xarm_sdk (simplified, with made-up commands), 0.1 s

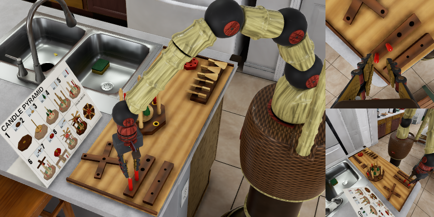R 529 384 138, 0 -1 -100, -70 -72 1, 30. Base. Camera 94 1247 1385, 24 -67 -70, -94 -34 0
arm.set_servo_cartesian([529.3, 383.7, 138.4, 179.4, -0.5, -44.1])
arm.set_gripper_position(192)
base.move(0.0, 0.0, 0.0)

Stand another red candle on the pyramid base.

arm.set_servo_cartesian([530.2, 396.0, 127.1, 179.6, -0.1, -44.6])
